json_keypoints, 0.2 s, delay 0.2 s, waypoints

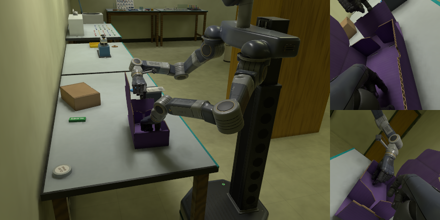R 463 -177 103, 0 43 -90, 0 90 43, 28, tips 16 18 106, 16 77 108, 6 44 74, -10 41 66, -22 39 59. L 457 64 18, 0 -1 -100, -33 94 -1, 14, tips 14 -27 124, 15 -70 126, 6 -43 74, -10 -40 66, -22 -39 59. Base. Camera 677 1198 677, -22 -89 -41, -97 23 2
{"right": {"points": [462.4, -228.2, 211.9, 462.7, -198.6, 93.3, 462.8, -155.5, 113.5], "thumb": [15.6, 17.8, 106.3], "index": [16.4, 76.7, 107.8], "middle": [6.5, 44.0, 73.9], "ring": [-10.2, 40.5, 66.4], "little": [-21.7, 38.8, 59.3]}, "left": {"points": [456.2, 64.4, 137.8, 451.0, 79.8, 17.7, 462.1, 47.6, 17.9], "thumb": [14.1, -27.3, 124.4], "index": [15.0, -69.7, 125.5], "middle": [5.8, -43.1, 74.1], "ring": [-9.9, -40.1, 66.2], "little": [-21.7, -38.9, 59.5]}, "base": [0.0, 0.0, 0.000]}

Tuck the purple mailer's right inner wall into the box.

{"right": {"points": [462.4, -118.0, 236.8, 462.8, -95.9, 116.4, 463.0, -51.5, 134.0], "thumb": [15.5, 16.8, 106.3], "index": [16.4, 76.5, 107.8], "middle": [6.5, 44.0, 73.7], "ring": [-10.2, 40.6, 65.9], "little": [-21.4, 38.8, 59.3]}, "left": {"points": [455.7, 64.9, 130.3, 448.8, 83.6, 10.3, 461.9, 45.2, 10.4], "thumb": [17.3, -22.0, 125.3], "index": [14.2, -72.2, 126.0], "middle": [5.7, -43.1, 74.2], "ring": [-10.0, -40.2, 65.8], "little": [-21.3, -39.0, 59.2]}, "base": [0.2, -0.1, 0.000]}
